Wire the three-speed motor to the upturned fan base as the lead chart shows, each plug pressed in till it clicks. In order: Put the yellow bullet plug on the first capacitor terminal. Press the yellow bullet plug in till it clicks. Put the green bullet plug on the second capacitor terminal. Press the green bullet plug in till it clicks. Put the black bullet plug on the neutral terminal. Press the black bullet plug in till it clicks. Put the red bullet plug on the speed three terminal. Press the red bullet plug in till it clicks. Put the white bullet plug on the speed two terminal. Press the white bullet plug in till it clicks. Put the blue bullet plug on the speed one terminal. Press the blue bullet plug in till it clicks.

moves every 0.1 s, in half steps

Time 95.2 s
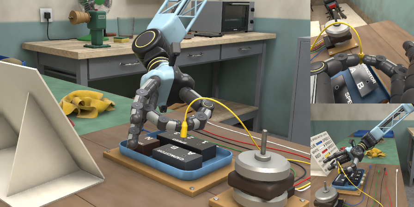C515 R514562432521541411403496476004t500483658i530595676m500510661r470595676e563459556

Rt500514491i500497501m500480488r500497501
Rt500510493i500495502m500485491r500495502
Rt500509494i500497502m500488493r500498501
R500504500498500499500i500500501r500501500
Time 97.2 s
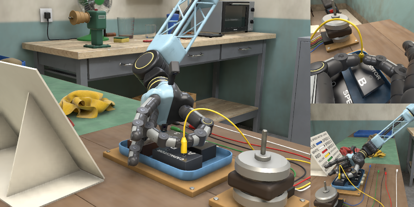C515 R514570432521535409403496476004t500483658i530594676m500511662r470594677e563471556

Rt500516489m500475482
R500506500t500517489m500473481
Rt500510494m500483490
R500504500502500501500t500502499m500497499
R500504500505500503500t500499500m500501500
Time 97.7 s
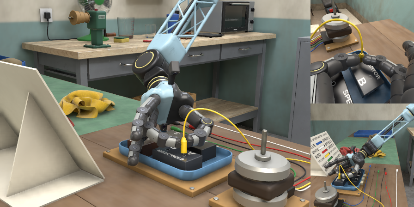C515 R514570432521536409403496476004t500483658i530594676m500510662r470594677e563471556

R502502500507500502500
R501498498506500501500t500498500m500502500
R501492496506500501500t500498500m500502500
R502490493504500501500t500495500i500502499m500505500r500502499
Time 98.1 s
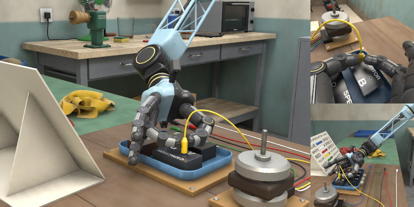C515 R514570432520540411403496476007t500481658i530594676m500512662r470594677e563467555

R503490489504500501500t500493500i500515492m500509499r500515492
R505492486506500501500i500517491r500520489
R503492487507500502500t500497500i500517490m500505499r500522486
R504494491t500500501i500515489r500516489
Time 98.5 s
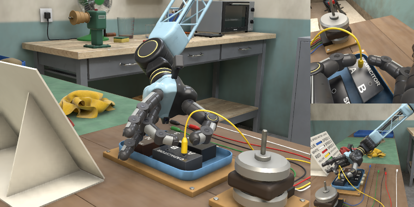C515 R515568429520544412403496476021t500476658i530612667m500520661r470615665e562463553

Rt500502500i500513490r500511491
Ri500510492
Rr500503497
Ri500503498r500502498
Rm500499499
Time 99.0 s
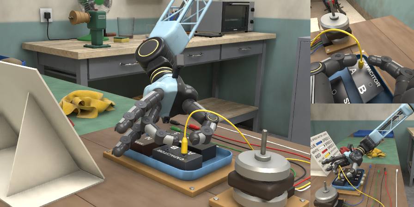C515 R515568429520544412403496476019t500478658i530624657m500521660r470624657e562462553

R499500504t500502499i500499501m500496498r500499501
R498500507t500500501i500499500m500499500r500501500
Rt500501500m500498500
Rt500504499i500496503m500494498r500495504
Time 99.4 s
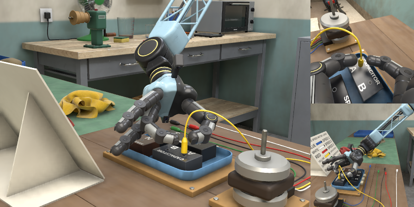C515 R515568430520544412403496476017t500478658i530623658m500519660r470625657e562462553

R500500500t500502500i500502499m500499500r500499500
Rt500504501m500497501r500502498
Rt500504501m500497502
Rt500504500m500496501
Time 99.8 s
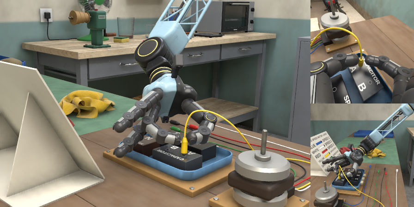C515 R515568430520544412403496476010t500482658i530625657m500515660r470620661e562462553

Rt500505500m500495500
Rt500499500m500494500
Rt500503498i500498501m500493496r500502498
Rt500509494i500495504m500485490r500499501
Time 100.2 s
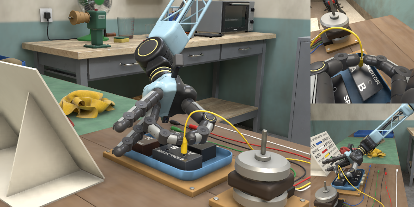C515 R515568430520544412403496476005t500483659i530624657m500511661r470621660e562462553

Rt500515490i500493506m500479484r500495504
Ri500492506m500479485r500493506
Rt500515491i500492506m500477485r500492506
R500500500i500492506m500477485r500492506
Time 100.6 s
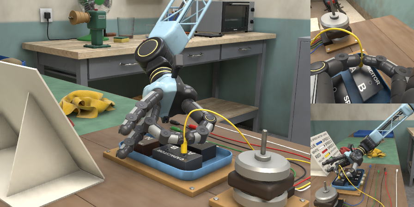C515 R515568430520544412403496476001t500485657i530615664m500510659r470614666e562462553

Rt500515491i500492505m500476484r500493505
R500504500t500516491i500492505
R500508498i500492505r500498501
R501514498502500500500i500492505
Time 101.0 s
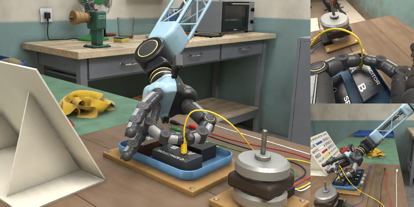C515 R515568430520544412403496476001t500485657i530606670m500510659r470608671e562463553

R501518498i500492505r500499501
R501520498i500493504r500496502
R501524498
R500520498r500498501
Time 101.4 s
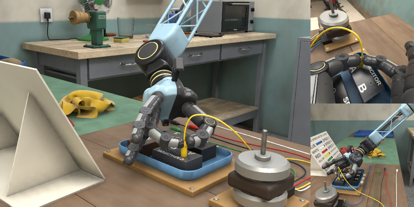C515 R515570429520544413403496476001t500486657i530598675m500510659r470604672e562463552

R500522498i500499500m500475484r500497502
hold
R500520500
R500514500i500498501r500500499
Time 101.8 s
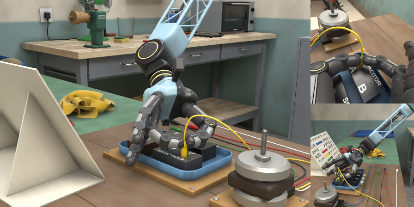C515 R515570429520545413403496476001t500486657i530597676m500510659r470601674e562463551

R500506500r500501499
R500502500t500511493i500504498m500481488r500506496
R500500500t500501498i500516491m500496496r500515491
R500500500t500492501i500517490m500509500r500516489
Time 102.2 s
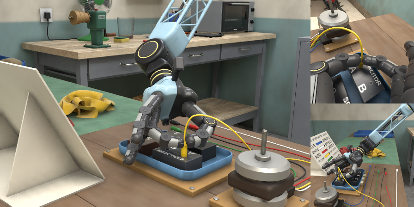C515 R515570429520545413403496476002t500485657i530601674m500510659r470607670e562462552

Rt500491502i500523484m500512501r500513490
Rt500490502m500513502
R500498500t500495501i500512491m500507502r500507495
Rt500498500m500502501
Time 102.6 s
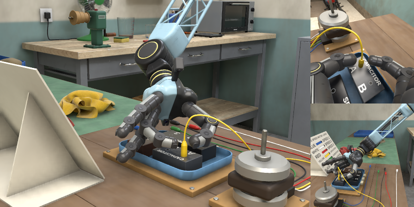C515 R515570429520544413403496476024t500476658i530623659m500523660r470616664e562463552

Rm500499500
Rr500506495
R498496511t500497500m500503500
R495486524
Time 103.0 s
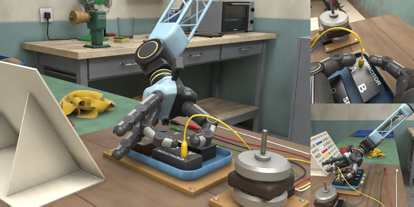C515 R515569430520544413403496476024t500475658i530625657m500523660r470624658e562462553

R493470541509502502500t500497500e508454525
R494456551521504503500e509414520
R495450555532506505500e512382507
R497454554538506505500e517368492
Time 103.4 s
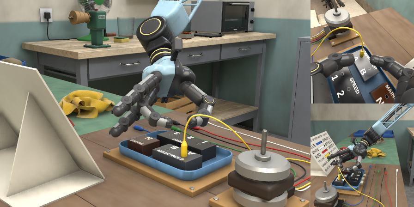C515 R513562440516556419402497479029t500472658i530625657m500525661r470625657e564446557

R499458556543506506500e519368477
R500462558545506506500e522370464
R501468564545508506500e525374451
R502474567547508505500e527382440
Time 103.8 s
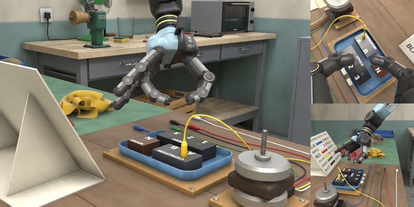C515 R513554454509579439401499484030t500472658i530625657m500525661r470625657e569419552

R502482569549508507500e530388419
R503490571549508507500
R503496571549508507500
R501502572549508507500e525430376
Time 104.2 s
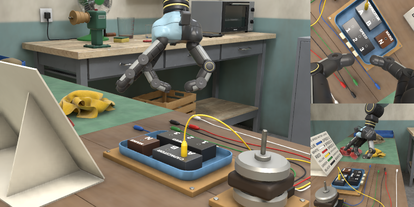C515 R513552470501595468400498491030t500472658i530625657m500526661r470625657e575398533

R502512576551508506500e519454384
R502524578555508507500e511478386
R504534575555508507500e503498384
R504544569555510507500e495520380
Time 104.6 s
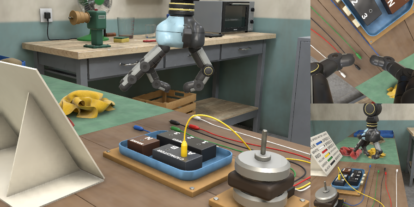C515 R514557487496600503400496496030t500472658i530625657m500526661r470625657e578393513

R503554563555510507500e490542375
R501560553553508508500e488562373
R500562541547508507500e488572375
R500554527537506507500e494570390
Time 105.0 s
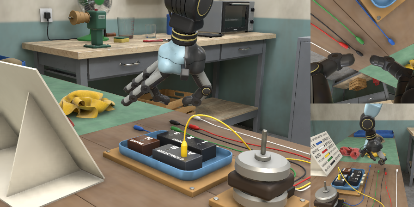C515 R514568500493592537400492502030t500472658i530625657m500526661r470625657e575404490

R502538516524502505500e499550422
R502520508e503526454
R501508504
hold
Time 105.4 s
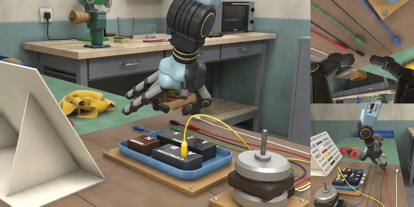C515 R514573503492588547401490502030t500472658i530625657m500526661r470625657e574411480

hold
hold
R502522500500496500500
R502544500500492500500
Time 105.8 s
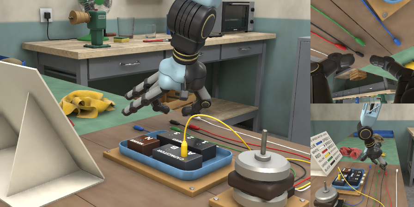C515 R514575502491588547401490501030t500472658i530625657m500526661r470625657e574412479

R500546500
R498532500
R500524500
R500520500
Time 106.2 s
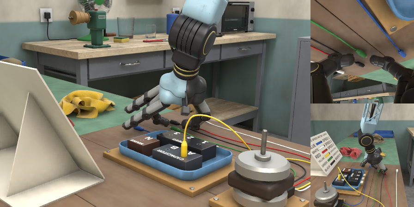C515 R514583502490588547401490499030t500472658i530625657m500526661r470625657e572419476

R500516500
R502512500
hold
R500508500t500502501m500498499
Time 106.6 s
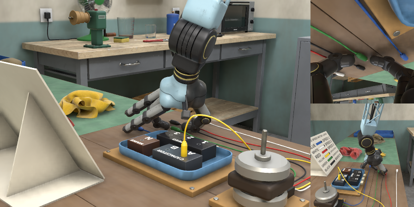C515 R514585503491588547401490498029t500473656i530625657m500526661r470625657e572421476

Rt500505501m500494499
hold
Rm500495500
Rm500496501
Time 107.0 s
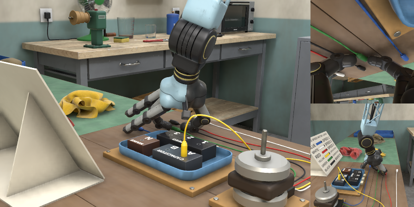C515 R514585502491588546400490498019t500477656i530625657m500520660r470625657e572421476

Rm500496501
Rt500502502m500495500
Rt500503502m500494500
Rt500500501m500499499
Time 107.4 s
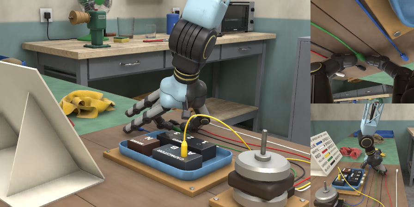C515 R514585502491588546400490498013t500479657i530625657m500515661r470625657e572420476

Rt500501500i500499501m500496497r500499501
Rt500503499i500495504m500493496r500495504
Rt500505499i500492506m500490495r500491507
Ri500493506r500492506
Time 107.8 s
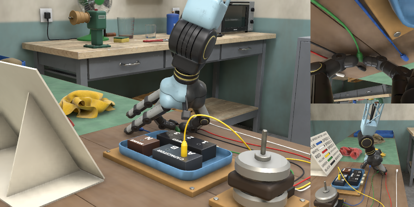C515 R514585502491588546400490498006t500481656i530621660m500510658r470620661e572421476

Rt500504500i500492506m500494498r500492506
Rt500505499i500492506r500492506
Ri500492506m500493497r500492505
Rt500506499i500492506r500492505
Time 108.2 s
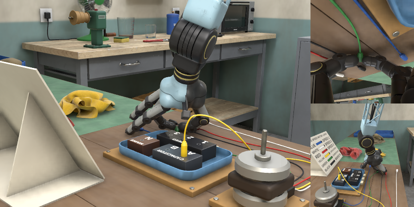C515 R514585502490588546401489498005t500481656i530617663m500510658r470610668e572420476

R500504500t500507498m500490495r500492505
R500496500t500508498i500492506m500489495r500493504
R500486502t500508497m500488494r500498501
R502474501t500509496i500495503m500486493r500502499
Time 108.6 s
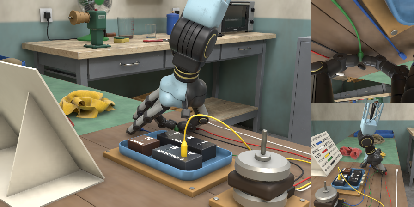C515 R514584502489588546401489498004t500482658i530612667m500510660r470602673e573419476

R500468502t500510495m500485491
R500466500i500497501r500499500e506472515
R500468500t500509496i500493504m500487493r500495502
R500472500i500492505r500494503
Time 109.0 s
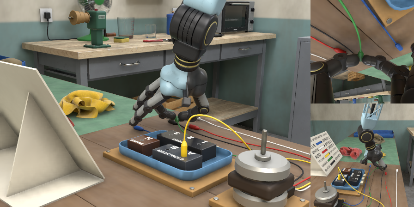C515 R514577502490588546401489498004t500482658i530607670m500510660r470602672e574413478

R500478500i500492505m500487492r500494503
R500488500i500493504r500495503
hold
hold
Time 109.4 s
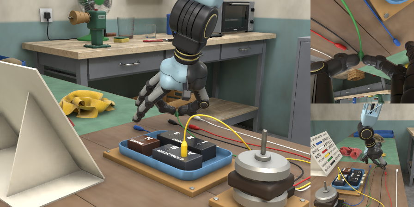C515 R514574502490588546401490498004t500483658i530598675m500510661r470596676e575411479

hold
R499486494493498498500
R499470488482494494500
R497452480469490491500t500509495i500499500m500485491r500499500e503440590
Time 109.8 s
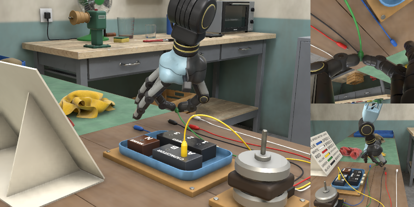C515 R514570500491592539400492496004t500483658i530597676m500510661r470596676e575407484

R495444470460488487500t500511493m500482488e507436612
R492444461455488486500t500513492i500499500m500479486e505448622
R491448455454488487500t500515490i500498500m500476483e502466625
R491454447453486485500t500516490m500475482e497484624
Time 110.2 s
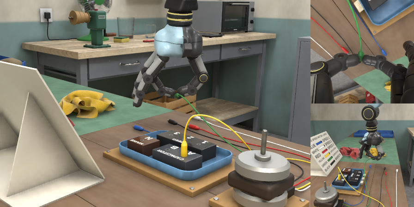C515 R513559491498600508401499488004t500483658i530595676m500510661r470595676e576396506

R490458441451486483500t500517489m500474481e492504621
R488466435449486484500t500518488m500473480e487524614
R487472431447486484500e481546616
R489478429447486484500e475568617
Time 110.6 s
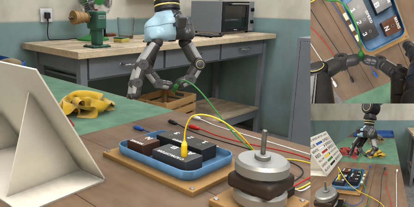C515 R511552475511596474403505476004t500483659i530594676m500510661r470595676e574399528

R489486429449486484500e471590610
R486494427449486484500e469606592
R486500425447486484500e466616562
R488508427447486484500e466616531
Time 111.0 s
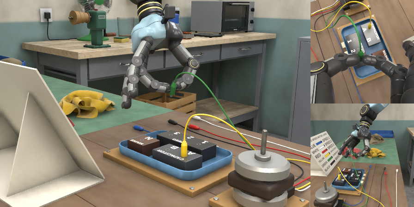C515 R509550459526579445407505463004t500483659i530594676m500510661r470595676e567419545

R489518429449488484500e466620506
R491528430449488486500e466628488
R491536438451488485500e471634474
R494546448460490487500e477630464
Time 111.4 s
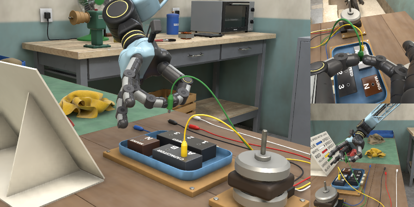C515 R507555445540553425411500453004t500483659i530594676m500510661r470595676e560445542

R495556456473494492500
R498552467485498496500
R500536484t500517489i500500501m500475482r500499500
R501520494t500515490i500499501m500477484r500499501
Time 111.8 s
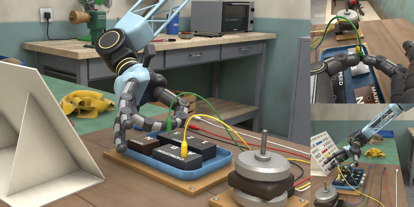C515 R507565439543544421412498452004t500483659i530595676m500510661r470594676e558463536

Rt500512493i500496502m500482489r500496502
Rt500509495m500486492r500497501
R500500500i500499500r500499500
Ri500502499r500502499
R498504500
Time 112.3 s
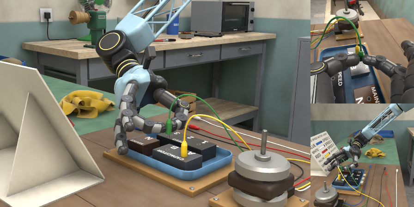C515 R507565439542544421412498452004t500483659i530592677m500510661r470592677e558464536

R497512503
R497518503498498500500
R499518502
R500514500
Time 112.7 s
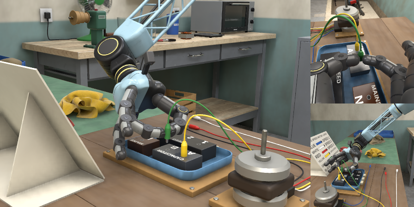C515 R506568439543544421413498451004t500483659i530593677m500510661r470593677e558468535

R500512500
R500510500
R501510498
R503508497
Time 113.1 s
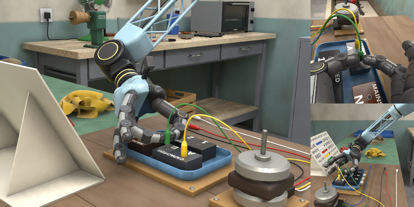C515 R506571439543544421413498451004t500483659i530593677m500510661r470593677e558470534

R501508498
R500508500
R499508502t500510494i500501500m500485491r500501500
R499510502t500512493m500482489
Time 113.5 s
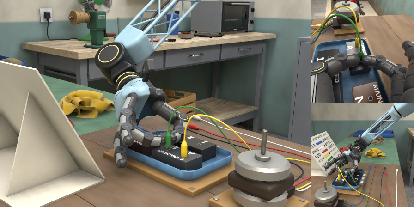C515 R506572439543544421413498451004t500483659i530594676m500510661r470594677e558471534

R499512502t500513492m500480487
R499512502t500515491m500477485
Rt500517489m500475482
Rt500518488m500473480
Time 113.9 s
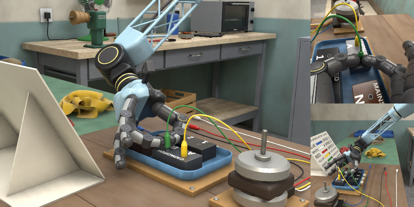C515 R506573440543544421413498451004t500483659i530594677m500510661r470594677e558472534

R500508500502500500500
hold
hold
R500506500t500510494m500485491
R500504500t500500499m500499500
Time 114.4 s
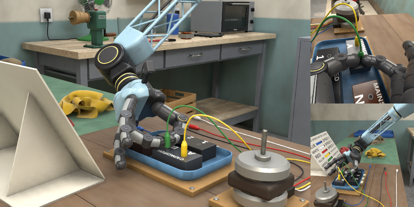C515 R506573439543544421413498451004t500483659i530594677m500510661r470594677e558472533

R500502500t500499500m500501500
R500498500
R501492498t500498500m500502500
R503484495m500502500
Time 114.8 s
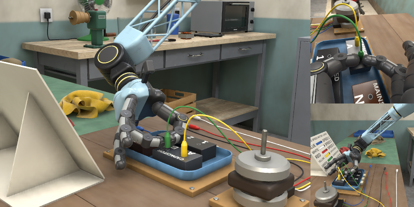C515 R506572439543544421413498451005t500482659i530594677m500511661r470594677e558471534

R506482492t500495500i500502499m500505500r500502499
R508482490t500493500i500516492m500509500r500516491
R508486490t500495499i500517491m500508499r500520488
R506490492t500498499i500516490r500520488
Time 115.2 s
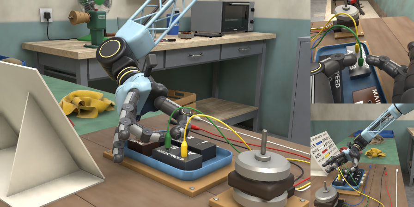C515 R507569437543544421413498451019t500476658i530607671m500518661r470606670e558467534

Rt500501500i500513491r500514490
Rt500502500i500513490r500511492
Ri500510492r500507494
Ri500505495
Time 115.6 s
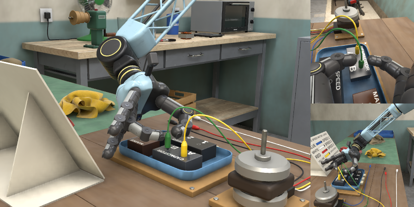C515 R508568437543544421413498451020t500477658i530621660m500520660r470622659e558466534

Rt500502500m500498500r500502498
Rt500502499i500502498m500497499r500500499
R499500502t500501500i500504496m500499500r500501499
Rt500504500m500497500
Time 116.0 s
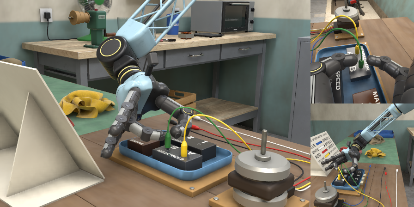C515 R508568437543544421413498451016t500479658i530620661m500518660r470623658e558466534

Rm500496500
Rt500504500m500495500
Rt500504500m500495500
Rt500504500m500496500
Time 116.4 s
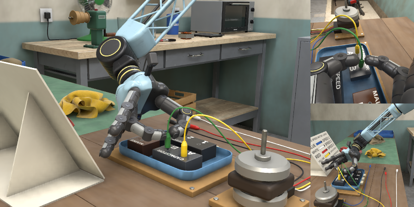C515 R508568437543544421413498451008t500483658i530620661m500514660r470625657e558466534

Rt500504500m500495500
Rt500501499i500505496m500496498r500499501
Rt500506496i500502499m500488493r500494505
Rt500511492i500498502m500481487r500493506
